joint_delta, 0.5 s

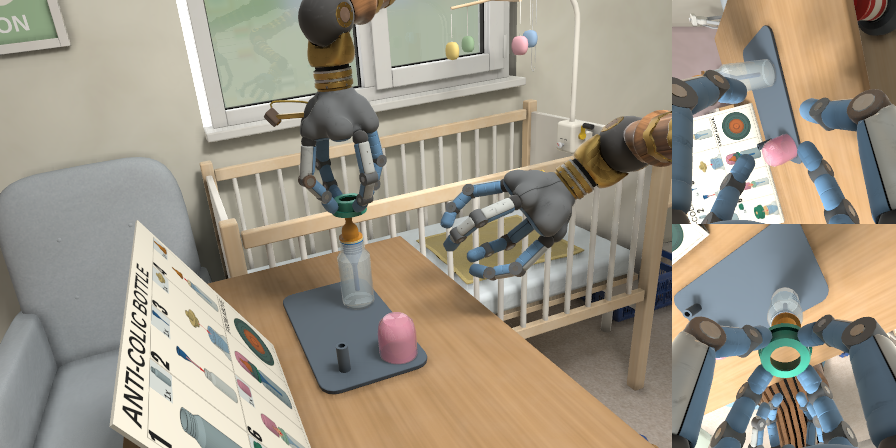R joints 67 96 -106 85 98 -75 -167, 694 -568 211, 0 1 -100, -100 -4 0, 44, tips 0 -31 179, 33 0 178, 0 33 179, -31 1 178. L joints -18 72 -109 89 13 -68 143, 544 -445 107, 65 -50 -57, -75 -32 -58, 78, tips 0 35 179, 62 0 179, 0 -62 179, -35 0 179. Torso joints 406. Camera 1083 145 497, -42 -83 -38, -86 49 -12

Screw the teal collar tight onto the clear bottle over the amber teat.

R494490491492486508501485t500530482i459501474m500456471r538498476 L468495505409510560490501t500500501i500500500m500500500r500500500
